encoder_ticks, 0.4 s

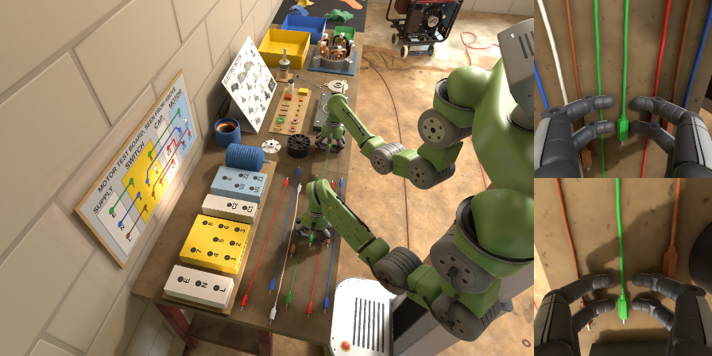R joints 47 -6 54 55 46 -129 1, 377 -519 -3, 1 0 -100, 100 -3 1, 21, tips 19 -18 130, 18 19 130, -18 19 130, -18 -18 130. L joints -40 -22 73 49 43 -123 82, 386 -58 -3, 0 0 -100, -100 2 0, 21, tips 18 18 130, 18 -18 131, -18 -18 130, -18 19 130. Torso joints 743. Base. Camera 390 572 1042, 16 -63 -76, -97 -24 -1
2588,1975,2665,2674,2576,583,2055,21,19,-18,130,18,19,130,-18,19,130,-18,-18,130,1594,1796,2876,2603,2533,647,2978,21,18,18,130,18,-18,131,-18,-18,130,-18,19,130,743,0,0,2048

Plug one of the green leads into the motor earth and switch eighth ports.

2588,1975,2663,2674,2575,585,2054,9,19,-13,130,18,12,131,-18,12,131,-18,-12,130,1594,1797,2875,2602,2533,647,2978,8,18,12,130,18,-12,131,-18,-11,131,-18,11,130,743,0,0,2048
